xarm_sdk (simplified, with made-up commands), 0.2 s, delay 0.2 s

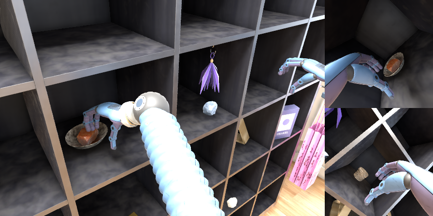R 761 -80 498, 69 -7 -72, 72 1 69, 69, tips 15 0 143, 23 84 142, 6 84 142, -10 84 138. L 921 629 449, 35 25 -90, -88 -25 -41, 71, tips 15 4 142, 23 -82 142, 6 -82 142, -11 -83 138. Camera 329 844 914, 69 -51 -52, -59 -81 1
right.set_servo_cartesian([761.5, -79.6, 497.9, 136.3, 3.5, 87.5])
right.set_gripper_position(505)
right.move_thumb(14.9, -0.3, 142.6)
right.move_index(23.3, 84.0, 142.0)
right.move_middle(5.6, 83.6, 142.1)
right.move_ring(-10.4, 84.3, 137.5)
left.set_servo_cartesian([920.9, 628.6, 448.7, -155.4, 7.5, -70.9])
left.set_gripper_position(523)
left.move_thumb(15.0, 4.2, 141.9)
left.move_index(22.9, -82.2, 142.3)
left.move_middle(5.6, -82.3, 142.0)
left.move_ring(-10.8, -83.0, 137.8)

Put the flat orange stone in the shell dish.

right.set_servo_cartesian([761.5, -79.6, 497.5, 136.4, 3.5, 87.5])
right.set_gripper_position(508)
right.move_thumb(14.9, -1.8, 142.0)
right.move_index(23.2, 83.8, 141.9)
right.move_middle(5.6, 83.7, 142.2)
right.move_ring(-10.3, 84.4, 137.6)
left.set_servo_cartesian([818.3, 633.4, 446.9, -153.7, 6.8, -69.7])
left.set_gripper_position(483)
left.move_thumb(15.1, 0.4, 142.6)
left.move_index(22.9, -81.7, 142.5)
left.move_ring(-10.8, -83.1, 137.9)
